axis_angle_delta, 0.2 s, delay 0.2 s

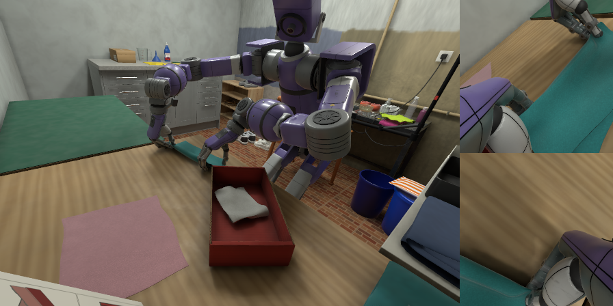R 517 -179 22, -58 -3 -82, 81 10 -58, 0, tips 14 36 125, 19 50 125, 3 50 126, -13 47 122. L 431 11 16, 2 -1 -100, -98 18 -2, 63, tips 15 -8 124, 21 -86 126, 4 -87 125, -13 -87 121. Base. Camera 793 562 406, -55 -70 -46, -81 58 8

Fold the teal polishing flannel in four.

right position: 0.0 0.0 0.0; thumb: 0.3 2.2 -0.8; index: 0.0 -1.3 -0.5; middle: 0.1 -0.6 -0.3; ring: 0.0 0.1 0.0
left position: -0.8 -0.1 -0.2; rotation: 0.11 -0.03 0.99 4.2; gripper: 8.4; thumb: 0.1 1.5 -0.1; index: 0.0 -0.5 0.0; middle: 0.0 -0.5 -0.1; ring: 0.1 -0.6 0.0
base: 0.0 0.0 0.0
